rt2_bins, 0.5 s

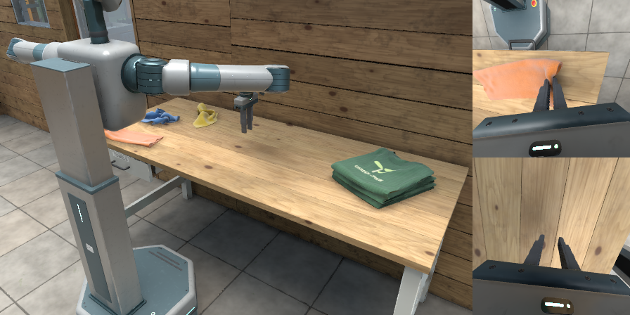R 581 -260 927, 0 0 -100, -100 0 0, 36. L 343 507 849, 4 -26 -96, -15 95 -26, 9. Base. Camera -758 -1207 1648, 70 53 -47, 59 -81 -3

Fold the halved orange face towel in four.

0 128 128 128 128 128 128 183 135 162 119 131 130 119 245 128 128 128
